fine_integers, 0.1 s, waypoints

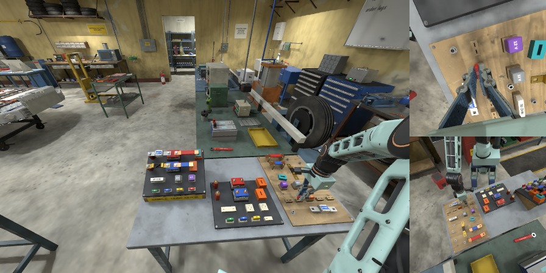R 519 -136 64, 0 0 -100, 90 43 0, 8. Base. Camera 1 167 691, 75 30 -59, 37 -93 0
51883,-13553,6361,-16797,-26543,-86,767,0,0,0

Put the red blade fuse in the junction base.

46942,-8778,7202,-16756,-26680,67,0,-1,-1,1
